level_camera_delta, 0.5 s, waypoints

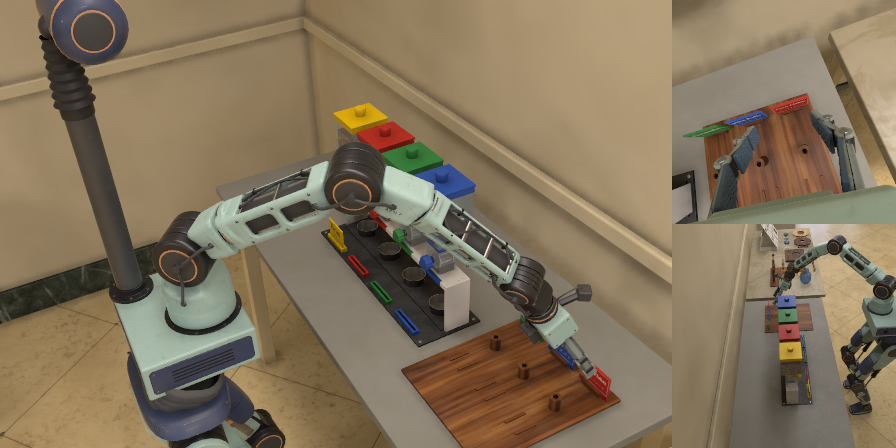R 387 1073 1057, 45 87 21, 39 2 -92, 87. Base. Camera 1945, -4 57 82, 100 8 0

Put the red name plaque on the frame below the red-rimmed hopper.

R538516498497495499500 B500500500
